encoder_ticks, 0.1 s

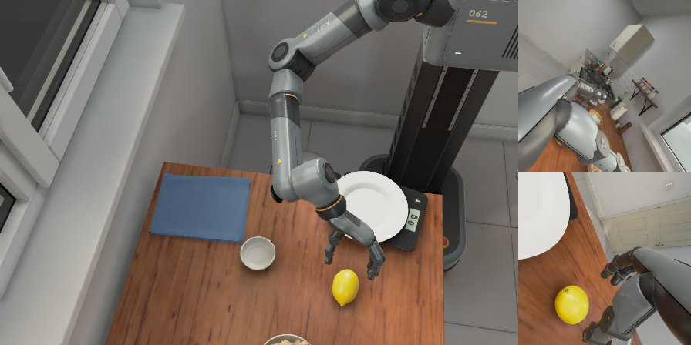R joints 7 51 -10 93 -94 54 80, 561 -256 102, 58 -4 -82, 4 100 -2, 75, tips 17 1 124, 28 93 125, 6 93 124, -17 93 121. L joints 27 36 -9 121 -134 47 -89, 561 4 439, 28 -95 -13, -96 -28 -2, 96, tips 17 13 122, 29 -106 124, 6 -107 125, -18 -107 121. Torso joints 751. Camera 987 -324 1167, -50 -14 -85, -17 98 -6
2124,2633,1930,3110,984,2666,2954,75,17,1,124,28,93,125,6,93,124,-17,93,121,2361,2462,1941,3423,529,2581,1040,96,17,13,122,29,-106,124,6,-107,125,-18,-107,121,751

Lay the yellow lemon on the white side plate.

2123,2626,1925,3099,984,2661,2941,76,17,1,124,28,92,125,6,92,124,-17,93,121,2361,2462,1941,3423,528,2581,1040,96,17,13,122,29,-106,124,6,-107,125,-18,-107,121,751
